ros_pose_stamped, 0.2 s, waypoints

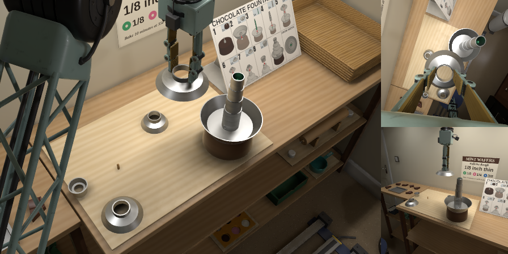R 869 249 370, -1 1 -100, 0 -100 -1, 58. Base. Camera 153 -297 1187, 52 37 -77, 62 -79 4
pose: {position: {x: 0.8693, y: 0.2492, z: 0.3697}, orientation: {x: -1.000, y: 0.001, z: 0.005, w: 0.003}}
gripper: {position: 0.0583}
base: {forward: 0.0000, left: 0.0000, turn_left: 0.000}

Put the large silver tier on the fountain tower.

pose: {position: {x: 0.9328, y: 0.1860, z: 0.4162}, orientation: {x: -1.000, y: 0.001, z: 0.001, w: 0.000}}
gripper: {position: 0.0485}
base: {forward: 0.0004, left: 0.0000, turn_left: 0.000}
